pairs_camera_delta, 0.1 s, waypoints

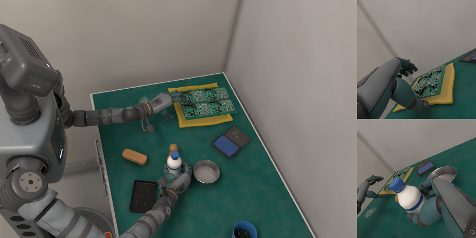R -16 175 1261, -30 -49 82, 95 -20 23, 42, tips 15 17 124, 21 73 125, 4 75 125, -13 76 121, -28 71 109. L -2 -45 1427, 59 20 78, -62 73 28, 80, tips 15 1 124, 21 -94 125, 4 -94 125, -12 -95 122, -27 -92 108. Camera 1143, 7 -64 -77

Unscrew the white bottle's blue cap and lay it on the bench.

R: position x=+0 y=+2 z=+1 rotation rx=-0.2 ry=+0.1 rz=+0.0 grip=-15 thumb thumb_x=-2 thumb_y=+29 thumb_z=-7 index index_x=+0 index_y=-15 index_z=-3 middle middle_x=+0 middle_y=-11 middle_z=-4 ring ring_x=+1 ring_y=-5 ring_z=-1 little little_x=+0 little_y=+0 little_z=+0 | L: position x=+1 y=+3 z=-55 rotation rx=+1.7 ry=+17.8 rz=+6.5 grip=+1 thumb thumb_x=+0 thumb_y=+0 thumb_z=+0 index index_x=+0 index_y=+0 index_z=+0 middle middle_x=+0 middle_y=+0 middle_z=+0 ring ring_x=+0 ring_y=+1 ring_z=+0 little little_x=-1 little_y=-3 little_z=-2
